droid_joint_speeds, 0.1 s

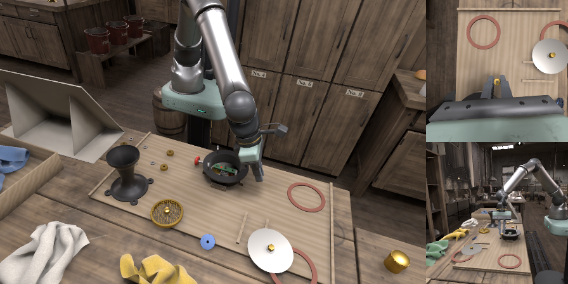R joints -29 40 13 91 16 39 109, 479 436 95, -4 38 -93, 99 12 1, 14. Torso joints 538. Camera 1011 461 610, -74 -24 -62, -36 93 6

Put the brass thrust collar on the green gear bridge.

[0.41, -0.53, 0.11, 0.73, 0.14, -0.06, -0.41, 1.00, 0.000]
